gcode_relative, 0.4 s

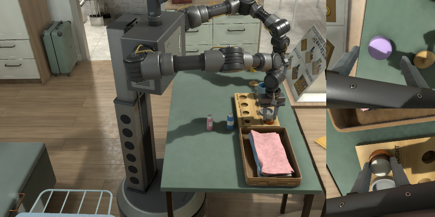R 598 17 56, 0 0 -100, -92 -39 0, 37. L 575 408 63, 0 0 -100, -95 -31 0, 81. Base. Camera 696 -1444 1081, -34 76 -56, 93 37 -6

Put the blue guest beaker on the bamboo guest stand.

T1 G91 G1 X0.0 Y0.0 Z2.8 A0.0 B0.0 C0.0 S53.8
